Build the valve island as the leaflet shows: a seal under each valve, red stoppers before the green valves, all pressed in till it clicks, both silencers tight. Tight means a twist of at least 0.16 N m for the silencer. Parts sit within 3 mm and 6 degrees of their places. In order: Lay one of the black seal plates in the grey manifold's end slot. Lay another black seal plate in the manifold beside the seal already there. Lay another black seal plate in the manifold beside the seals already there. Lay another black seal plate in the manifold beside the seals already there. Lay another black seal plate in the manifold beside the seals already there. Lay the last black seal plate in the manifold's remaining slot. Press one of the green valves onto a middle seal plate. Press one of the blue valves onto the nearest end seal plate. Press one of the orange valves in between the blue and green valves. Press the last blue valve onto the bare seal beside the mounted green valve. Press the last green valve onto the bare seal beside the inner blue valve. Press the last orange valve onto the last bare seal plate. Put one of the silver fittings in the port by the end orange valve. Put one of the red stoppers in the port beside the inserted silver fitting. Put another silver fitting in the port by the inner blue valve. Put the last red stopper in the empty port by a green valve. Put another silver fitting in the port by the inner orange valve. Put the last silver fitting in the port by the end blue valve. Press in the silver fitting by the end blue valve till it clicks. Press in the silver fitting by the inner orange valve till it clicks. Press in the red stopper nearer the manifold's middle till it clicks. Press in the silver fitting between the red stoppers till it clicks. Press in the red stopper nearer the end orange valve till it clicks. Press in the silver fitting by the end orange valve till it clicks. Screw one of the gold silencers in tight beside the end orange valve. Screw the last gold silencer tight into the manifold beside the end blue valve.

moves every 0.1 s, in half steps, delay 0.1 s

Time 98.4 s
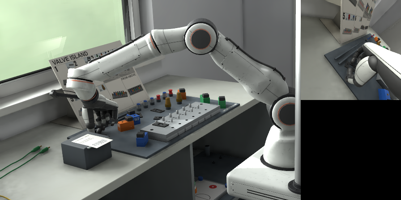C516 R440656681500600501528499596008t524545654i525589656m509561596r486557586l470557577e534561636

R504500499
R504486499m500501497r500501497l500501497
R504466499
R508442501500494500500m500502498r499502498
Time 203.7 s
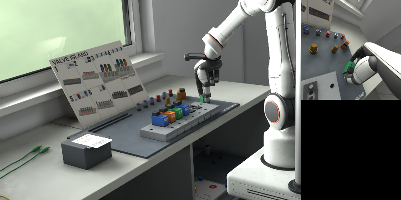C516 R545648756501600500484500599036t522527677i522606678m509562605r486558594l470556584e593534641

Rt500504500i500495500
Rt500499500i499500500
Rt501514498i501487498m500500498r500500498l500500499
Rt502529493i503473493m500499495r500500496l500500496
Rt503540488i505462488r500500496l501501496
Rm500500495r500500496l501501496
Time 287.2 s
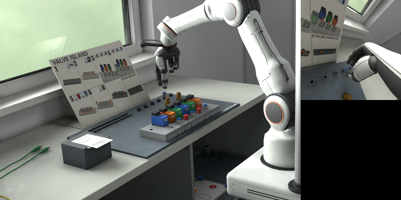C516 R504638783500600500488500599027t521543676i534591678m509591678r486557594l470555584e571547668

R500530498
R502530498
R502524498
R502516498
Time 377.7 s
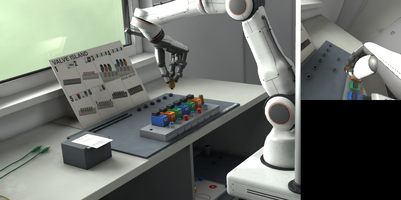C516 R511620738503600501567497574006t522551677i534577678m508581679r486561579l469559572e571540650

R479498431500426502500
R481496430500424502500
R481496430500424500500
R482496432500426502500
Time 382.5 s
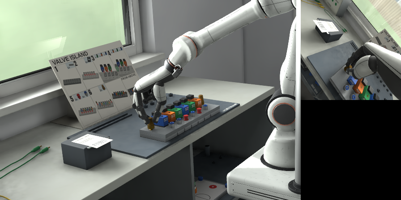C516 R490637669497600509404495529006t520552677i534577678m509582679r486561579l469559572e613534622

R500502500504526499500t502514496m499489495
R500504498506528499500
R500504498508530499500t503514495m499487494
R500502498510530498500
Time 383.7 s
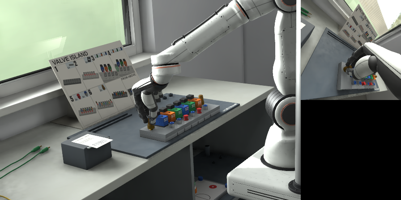C516 R489637669510596527454480587006t521552676i534576678m508582679r486561579l469559572e597533628

R495502505515594518500
R497500507514602522500
R497500507514604522500
R497502507514604522500
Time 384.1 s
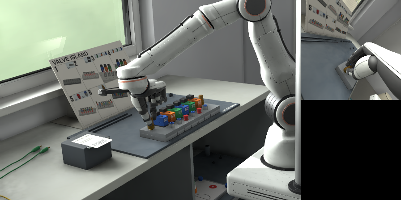C516 R488636670516595529524468592006t520551676i534576678m508582679r486561579l469559572e571537626

R499502508514604522500
R501502508514606524500
R501502508513608524500
R503502508511608525500
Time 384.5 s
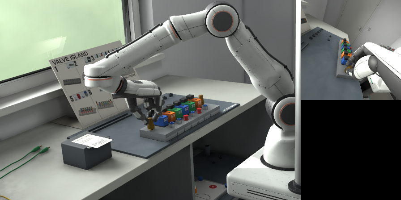C516 R488636670519595525586472542006t520551676i534576678m508581678r486561579l469559572e549548630

R505502507507604525500
R506502509501598526500
R506502509494590525500
R508502509490584524500
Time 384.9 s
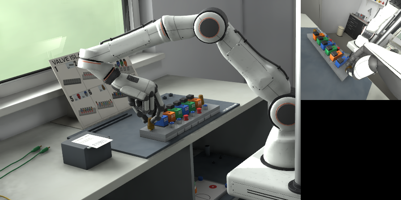C516 R489636671517597515595488470006t521551676i534575678m508581678r486561579l469559572e543554641

R508502509488586523500
R508502509487586521500
R505500507491564516500
R503500506496530511500
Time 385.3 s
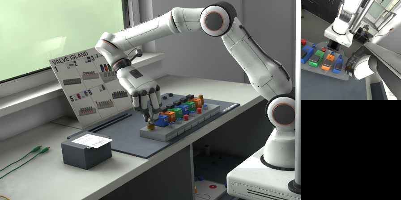C516 R490637671508600500560495420006t521551676i533575678m508581678r486561579l469559572e550551650

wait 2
Rt502510498i499497499m500492497
Rt500503499i500499500m500498499
Rt500499500i500501500m500501500
Rt500498500i500501500m500501500
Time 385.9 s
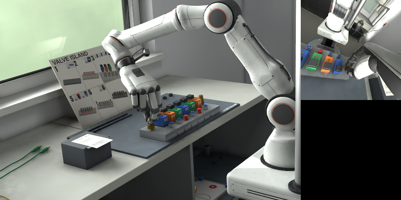C516 R490637671505600499555496417007t521551677i534576678m508582678r486561579l469559572e553549651

R502502502t500498500i499502500m500501500
Rt500497500i500502500m500502500
Rt500494500i500509500m500506500r500499502l500499502
Rt500495500i501514500m500506499r500498506l500498505
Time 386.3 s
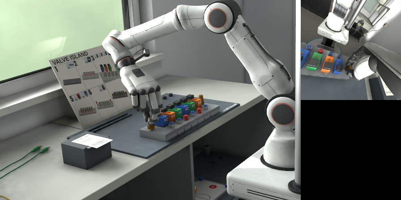C516 R490637671505600499555496417012t521548677i534578678m508585678r486561579l469559572e553549651

Rt500498500i500511499m501505499r500498505l501496506
Ri500503500m501500500r500498509l501498507
R502496500502492500500l500500504
R501488494509462494500i500498500m500498500r500499506l500501504
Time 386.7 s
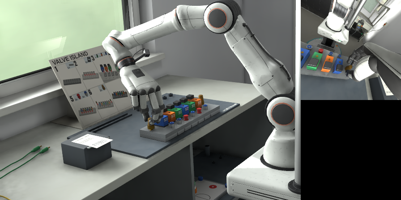C516 R490637671505600499555496417025t521544677i534591678m509591678r486558587l469556579e553549651

R498478488518432489500r500500503
R496476487519418482500r500500502l501499503
R494480489516416479500l501499501
R494488491512416475500l501499501
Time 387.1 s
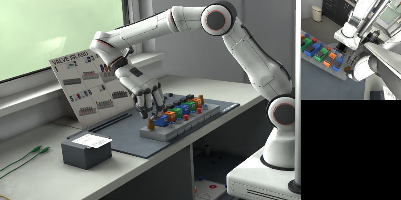C516 R489633671509599511585499447023t521544677i534589678m509589678r486557593l469556583e549550645

R497492492505410473500
R499498494499400472500
R499498496493396471500
R502498498491396473500
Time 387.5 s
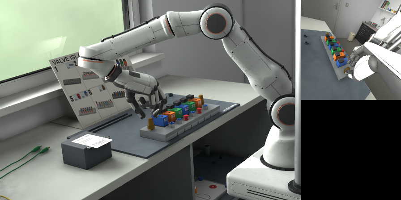C516 R488632670514596522598483513023t521544677i534589678m509589678r486557593l470555584e547550635

R502498500489396474500
R502498498489394474500
R501498496487394474500
R503498495487396476500
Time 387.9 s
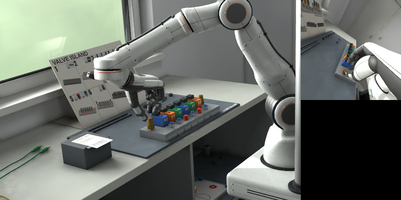C516 R488632670515596525555471578023t521544677i534589678m509589678r486557593l470555584e560542628

R504498497487396476500
R504496497486398478500
R506496497484402480500
R508496499483406483500
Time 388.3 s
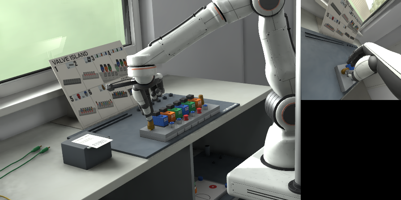C516 R488632669515595526479478595023t521544677i534589678m509589678r486557593l470555584e584534628

R506498499483420487500
R506498501486436492500
R507498503489448496500
R507498503489454498500
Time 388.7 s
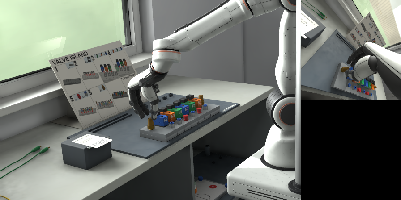C516 R488632669513596523426494567023t521544677i534589678m509589678r486557593l470555584e604533628

R505498503489456496500
R505500503489458498500
R503502504491462497500
R503502504491464497500
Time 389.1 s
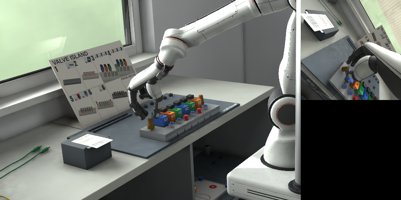C516 R489633669510598519408502539023t521544677i534589678m509589678r486557593l470555584e610534625

R503502504491464497500
R503504504491464497500
R502506502491466497500
R502508502491464497500
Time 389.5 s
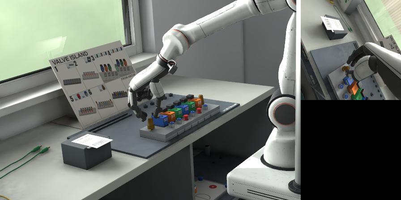C516 R489634669509598517401507513023t521544677i534589678m509589678r486557593l470555584e608534624

R503508504491460497500
R503510504491460497500
R500510502491460497500
R502510502491460497500t500501500m500499500
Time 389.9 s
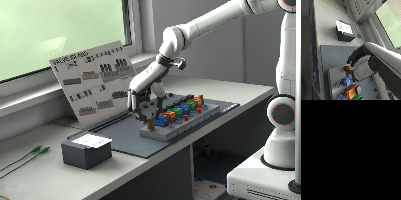C516 R490636669507599514402509483023t521544677i534589678m509589678r486557593l470555584e603533626

R502506502494474499500t500505500i500496500m500495500
R502502502496490499500
Rt500505500i500496500m500495500
R500500500t500499500i500496500m500495500
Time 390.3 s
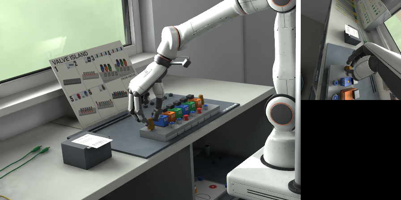C516 R490637669505599511407509464017t521548677i534586678m509585678r486557593l470555584e597533629

Ri500496500m500495500
Ri500495500m500499500
Ri500495500m500501500
Ri500495500
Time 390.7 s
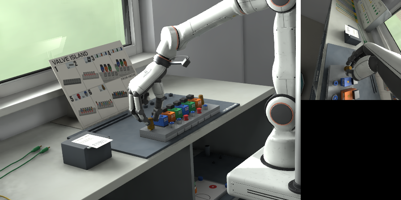C516 R489637669506599511407509464013t521546677i534581678m509581678r486557593l470555584e597533629

Ri500495500
Rt500503499i499500499m500498499
Rt501508498i499498499m500496498r500500498l500500498
Rt501510498i499497499m499495498r500500496l501501496
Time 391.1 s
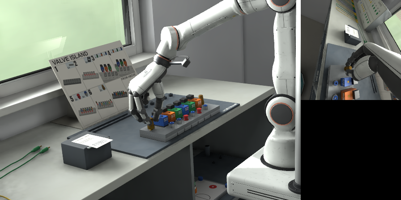C516 R489637669506599510407509464011t521547677i534576678m509582678r486557593l470555584e597533629

R502498500502512502500t501510497i499496498m499495498r500500496
R502498500505528503500t501510497i499496498r500500496l501501496
R500500500507536503500t501511497i499495498m500494498r500500496l501501497
R500500498507538503500t501512497r500501496l501501497
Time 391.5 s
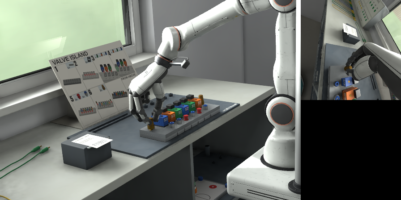C516 R490638669506599512403509477008t521549676i534576677m509581678r486557588l470557579e601533627

R500500498507538505500t501513496i498494498m500493497r500501496l500501497
R502500498509538504500t502514496i498494498m500492497r500501496l500501497
R502500500509536504500r500501496l500501497
R500500500507534505500r499501497l500501497
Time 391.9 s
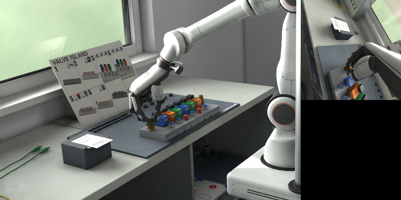C516 R489638669508599514400507502008t520549676i534576677m509581678r486558584l470558575e606533625

R500500500507532503500r499501497
R500500500507532503500
R500500498507534505500r500502499
R500500500507534505500
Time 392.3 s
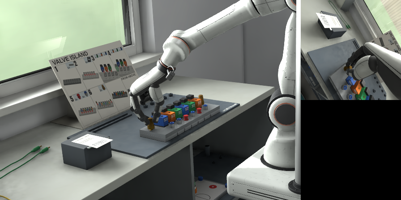C516 R489638669509598517404504527008t520549676i534576677m509581678r486559580l469559573e608534625

R500500500509538504500
R500500500509542504500
R500500500511544506500
R500500500511546506500m499490495r499501499
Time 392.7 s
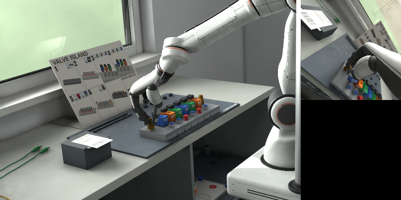C516 R489637669510598520415498553007t520550676i534576677m509581679r486560580l469559573e607533627

R500500500511550506500
R498500500512564510500
R498500502515580516500
R498500502517590517500
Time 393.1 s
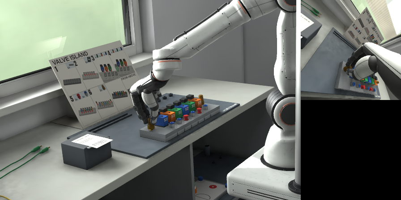C516 R489637669512597523443487581007t520550676i534576677m509582679r485561579l469559572e598533628

R498502502516596520500
R501502504514602522500t505513496i499495498
R501502504514606522500
R501502504514608522500
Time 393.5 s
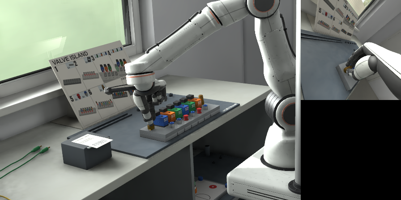C516 R488637670512596526522472593007t519550676i534575677m509581679r485561579l469559572e567539627

R503502504512606522500
R503502504513606524500
R503502504513606524500
R503502504509604525500
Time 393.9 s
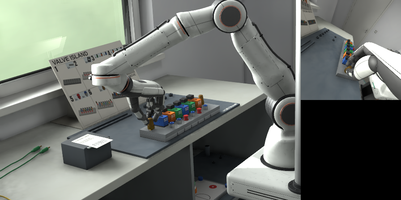C516 R489637670514596526580474554006t521550676i534575677m509581678r485561579l469559572e552546630

R505502503507606527500
R505502503501604526500
R505502505493598528500
R505502505487596527500
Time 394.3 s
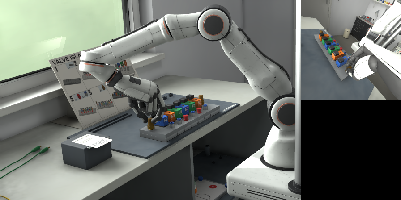C516 R489637671514597522597490480006t522550676i534575677m509581677r485561579l469559572e545552639

R505502505484594525500
R505502505484588523500t501513496i499497499
R503502504489554516500
R500502502496520509500
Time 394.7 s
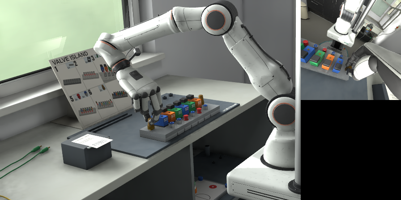C516 R490637671508599507562500422006t522550676i534574677m509581677r485561579l469559572e552549649

hold
R500502500
Rt500510498i499498500m499492497
Rt500503499i500499500m500497499
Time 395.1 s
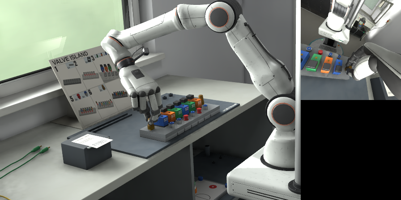C516 R490637671506600505555501417007t522550676i534575677m509581678r485561579l469559572e554548650

Rt500499500i500501500m500501500
Rt500499500
Rt500498500i500502500m500502500
Rt500497500i500502500m500502500
Rt500495500i500508500m500506500r500499502l500499502
R500498498498500502500i501512500m500506500r501496504
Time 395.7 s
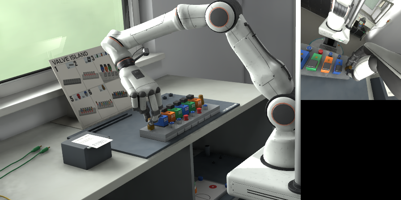C516 R490637671506600505555501417012t522547676i534577677m509584678r485561579l469559572e554548650

Rt499499500i500513500m500504500r500498508l501498507
Ri499505500m500501500r500499506l501499505
R504496501500494500500i499500501m500499500r500500503
R502488500505460495500r500500503l501498504
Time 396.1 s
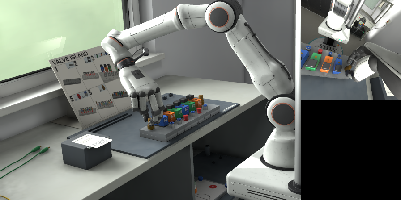C516 R489637670505600504555501417025t522544676i534591677m509589678r486558587l469557579e554548650

R499480496510424490500l501498504
R496478491513410483500r500500503l501499504
R494482491512412477500r500500503
R494488491511412474500r500500503l500500502
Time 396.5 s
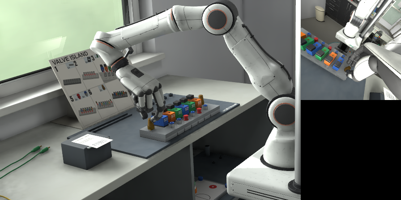C516 R489634671507599512587500450023t521544676i534589678m509589678r486558590l470555583e550549644

R497494492505406473500
R499498494499398472500
R500498498495394472500
R502498498493394473500
